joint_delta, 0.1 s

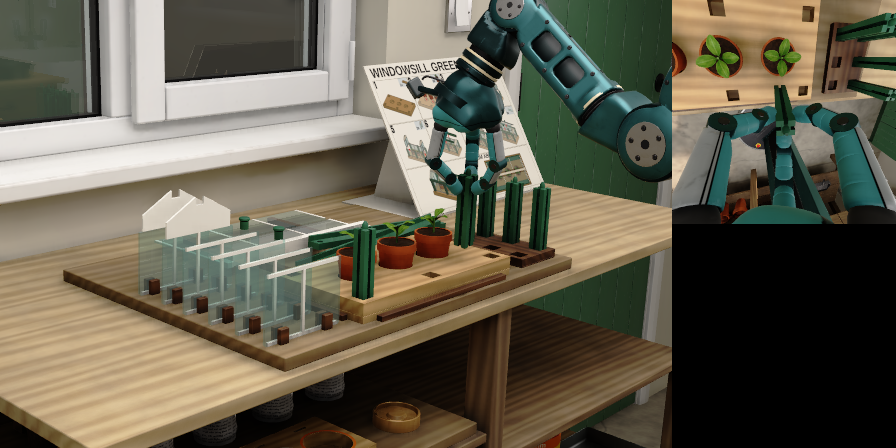R joints 44 23 105 24 -103 122, 410 -308 1066, -7 -24 -97, -94 -32 15, 17, tips 0 -18 152, 16 9 152, -12 7 151. Torso joints 832. Base. Camera 534 1150 1380, 4 -97 -25, -100 -5 3

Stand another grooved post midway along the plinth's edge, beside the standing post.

R417469538442538548485t500509496i490492495m503497499 B500500500
